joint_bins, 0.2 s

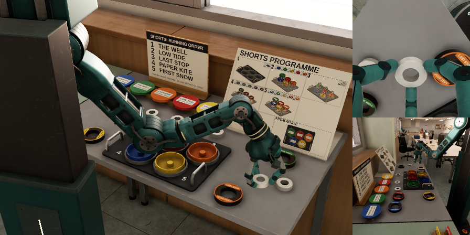R joints 73 29 85 -12 -75 -162, 206 -503 74, 0 -1 -100, 3 100 -1, 44, tips 0 -31 152, 26 15 152, -26 15 152. Torso joints 658. Base. Camera -874 -559 954, 81 24 -53, 26 -96 -2

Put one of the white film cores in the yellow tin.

116 104 173 125 106 131 51 128 128 128 128 128 128 128 128 128 128 128 128 128
